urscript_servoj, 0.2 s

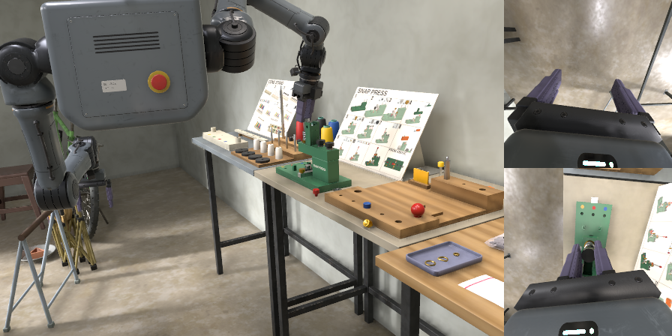R joints 125 5 113 118 65 12 -58, 357 -510 1011, 23 12 -97, 49 -87 0, 26. L joints 7 0 -4 95 3 -102 2, 469 221 759, 0 0 -100, 0 100 0, 94. Torso joints 417. Base. Camera -1126 -71 1268, 95 -16 -26, -19 -98 -7
servoj([2.1778, 0.0806, 1.9716, 2.0592, 1.1273, 0.2025, -1.0081]) # right
rq_move(185) # right
servoj([0.1140, 0.0005, -0.0748, 1.6583, 0.0449, -1.7720, 0.0302]) # left
rq_move(0) # left
set_torso([0.417])
set_base([0.000, 0.000, 0.0000])

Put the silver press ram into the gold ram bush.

servoj([2.1675, 0.0859, 1.9791, 2.0573, 1.1246, 0.1902, -1.0098]) # right
rq_move(255) # right
set_base([0.000, 0.000, -0.0001])
